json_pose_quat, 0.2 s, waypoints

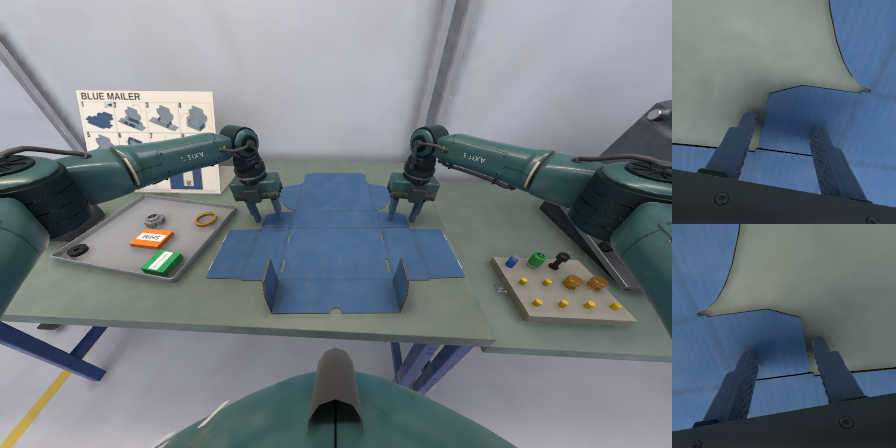R 588 -180 18, -1 9 -100, 0 -100 -9, 50. L 587 183 19, 0 -10 -99, 1 -99 10, 50. Base. Head 0 41. Camera 114 0 409, 75 0 -66, 0 -100 0
{"right": {"position": [0.588, -0.180, 0.018], "rotation": [0.047, -0.999, -0.002, 0.004], "gripper": 0.050}, "left": {"position": [0.587, 0.183, 0.019], "rotation": [0.050, 0.999, 0.003, 0.002], "gripper": 0.050}, "base": [0.000, 0.000, 0.000], "head": [-0.001, 0.720]}

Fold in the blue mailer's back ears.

{"right": {"position": [0.590, -0.168, 0.011], "rotation": [0.047, -0.999, -0.002, 0.003]}, "left": {"position": [0.589, 0.171, 0.011], "rotation": [0.053, 0.999, 0.003, 0.003]}, "head": [-0.003, 0.720]}
